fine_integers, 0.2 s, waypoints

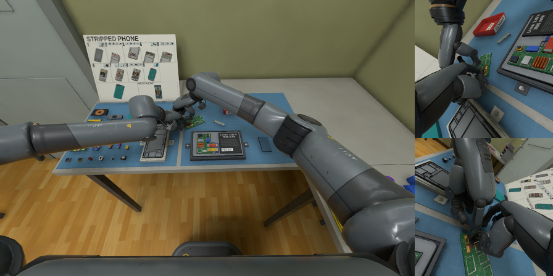R 647 106 824, 0 3 -100, 20 98 3, 3, tips 17 32 107, 25 60 109, 6 44 75, -13 40 67. L 569 133 820, -5 1 -100, -89 45 5, 0, tips 35 -77 95, 30 -111 120, 6 -40 65, -13 -38 59. Base. Head 0 52. Camera 126 0 1339, 62 0 -78, -1 -100 0
64657,10598,82393,-3075,-31186,-530,346,1710,3210,10734,2517,6039,10886,560,4373,7467,-1312,4045,6678,56891,13316,81979,16277,-26481,-521,0,3521,-7720,9475,2964,-11116,12043,560,-4024,6476,-1303,-3760,5913,0,0,0,-54,8998

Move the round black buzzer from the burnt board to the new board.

64455,10199,81593,-3068,-31185,-537,387,1702,3220,10733,2525,6030,10889,560,4375,7479,-1321,4063,6631,56490,13118,81579,16261,-26468,-638,0,3570,-7719,9479,2926,-11045,12032,560,-3989,6536,-1285,-3754,5958,3,0,5,-58,8975
